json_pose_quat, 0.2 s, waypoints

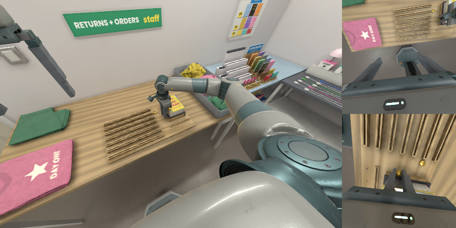R 616 -239 854, 1 0 -100, 100 4 1, 21. L 462 154 1279, 0 0 -100, 0 -100 0, 128. Base. Camera 126 -37 1463, 59 -31 -75, -46 -89 0
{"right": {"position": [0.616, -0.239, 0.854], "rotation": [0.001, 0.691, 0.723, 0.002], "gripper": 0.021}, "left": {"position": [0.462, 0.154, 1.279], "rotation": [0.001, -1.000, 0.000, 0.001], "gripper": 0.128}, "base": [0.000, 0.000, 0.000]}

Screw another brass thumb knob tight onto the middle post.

{"right": {"position": [0.616, -0.238, 0.904], "rotation": [0.001, 0.622, 0.783, 0.002], "gripper": 0.015}, "left": {"position": [0.462, 0.155, 1.279]}}
